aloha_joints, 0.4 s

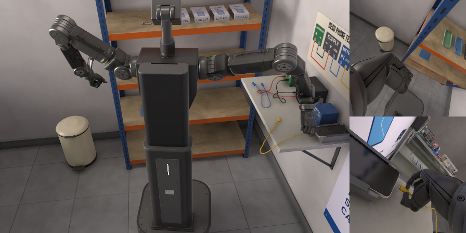R joints 40 122 -103 95 -89 67 -32, -27 -657 29, -6 2 -100, -99 -9 6, 2, tips 15 28 90, 18 47 92, 5 38 53, -9 36 47, -18 35 43. L joints 14 136 -72 134 31 17 152, 272 393 114, 25 -78 -57, -53 -60 60, 0, tips 18 -37 68, 15 -40 105, 5 -37 63, -8 -33 56, -19 -32 50. Torso joints 713. Base. Camera -1220 -173 1026, 79 10 -60, 9 -99 -4
[0.243, 2.377, -1.253, 2.339, 0.543, 0.292, 2.657, 0.00, 0.018, -0.037, 0.068, 0.015, -0.040, 0.105, 0.005, -0.037, 0.063, -0.008, -0.033, 0.056, -0.019, -0.032, 0.050, 0.702, 2.138, -1.801, 1.666, -1.549, 1.174, -0.558, 0.03, 0.015, 0.028, 0.090, 0.018, 0.047, 0.092, 0.005, 0.038, 0.053, -0.009, 0.036, 0.047, -0.018, 0.035, 0.043, 0.713, 0.000, 0.000, 0.000]

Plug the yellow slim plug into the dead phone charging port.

[0.243, 2.381, -1.252, 2.341, 0.544, 0.292, 2.658, 0.00, 0.018, -0.037, 0.068, 0.015, -0.040, 0.105, 0.005, -0.037, 0.063, -0.008, -0.034, 0.056, -0.019, -0.032, 0.051, 0.666, 2.104, -1.784, 1.601, -1.503, 1.172, -0.597, 0.00, 0.017, 0.039, 0.085, 0.017, 0.036, 0.084, 0.005, 0.037, 0.053, -0.009, 0.036, 0.047, -0.018, 0.035, 0.043, 0.713, 0.000, 0.000, 0.000]
